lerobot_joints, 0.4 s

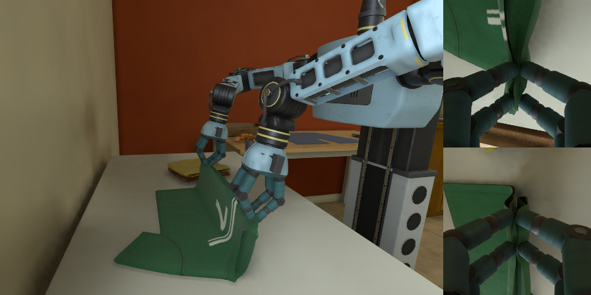R joints 81 56 -97 119 66 -74 -112, 450 -189 104, 22 0 -97, -97 0 -22, 0, tips 19 -10 128, 19 6 128, -19 8 128, -19 -9 129. L joints 102 48 -121 118 74 -63 74, 451 175 104, 22 0 -98, -98 0 -22, 0, tips 19 9 128, 19 -7 128, -19 -8 129, -19 8 128. Torso joints 703. Base. Camera 647 589 325, -29 -93 -21, -96 29 4
{"right_j1.pos": 80.7, "right_j2.pos": 55.8, "right_j3.pos": -97.0, "right_j4.pos": 119.0, "right_j5.pos": 65.9, "right_j6.pos": -74.4, "right_j7.pos": -112.5, "right_grip.pos": 0, "right_thumb_x.pos": 18.9, "right_thumb_y.pos": -9.8, "right_thumb_z.pos": 128.5, "right_index_x.pos": 18.6, "right_index_y.pos": 6.4, "right_index_z.pos": 127.6, "right_middle_x.pos": -18.6, "right_middle_y.pos": 7.9, "right_middle_z.pos": 128.2, "right_ring_x.pos": -18.6, "right_ring_y.pos": -8.9, "right_ring_z.pos": 128.5, "left_j1.pos": 102.3, "left_j2.pos": 48.1, "left_j3.pos": -120.9, "left_j4.pos": 118.0, "left_j5.pos": 73.7, "left_j6.pos": -62.9, "left_j7.pos": 73.8, "left_grip.pos": 0, "left_thumb_x.pos": 18.9, "left_thumb_y.pos": 9.3, "left_thumb_z.pos": 128.4, "left_index_x.pos": 18.6, "left_index_y.pos": -7.1, "left_index_z.pos": 127.5, "left_middle_x.pos": -18.6, "left_middle_y.pos": -8.4, "left_middle_z.pos": 128.6, "left_ring_x.pos": -18.6, "left_ring_y.pos": 8.1, "left_ring_z.pos": 128.4, "t1.pos": 703.0, "forward.pos": 0.0, "left.pos": 0.0, "turn_left.pos": 0.0}

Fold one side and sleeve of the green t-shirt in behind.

{"right_j1.pos": 77.1, "right_j2.pos": 58.8, "right_j3.pos": -100.2, "right_j4.pos": 125.9, "right_j5.pos": 54.9, "right_j6.pos": -71.7, "right_j7.pos": -105.5, "right_grip.pos": 0, "right_thumb_x.pos": 18.9, "right_thumb_y.pos": 13.3, "right_thumb_z.pos": 114.9, "right_index_x.pos": 18.6, "right_index_y.pos": -25.1, "right_index_z.pos": 104.3, "right_middle_x.pos": -18.6, "right_middle_y.pos": -25.8, "right_middle_z.pos": 103.2, "right_ring_x.pos": -18.6, "right_ring_y.pos": 25.3, "right_ring_z.pos": 103.3, "left_j1.pos": 100.6, "left_j2.pos": 49.9, "left_j3.pos": -125.1, "left_j4.pos": 124.8, "left_j5.pos": 61.2, "left_j6.pos": -60.8, "left_j7.pos": 83.8, "left_grip.pos": 0, "left_thumb_x.pos": 18.8, "left_thumb_y.pos": -13.5, "left_thumb_z.pos": 114.5, "left_index_x.pos": 18.6, "left_index_y.pos": 24.8, "left_index_z.pos": 104.5, "left_middle_x.pos": -18.6, "left_middle_y.pos": 25.6, "left_middle_z.pos": 103.5, "left_ring_x.pos": -18.6, "left_ring_y.pos": -25.8, "left_ring_z.pos": 102.5, "t1.pos": 703.7, "forward.pos": 0.0, "left.pos": 0.1, "turn_left.pos": 0.0}
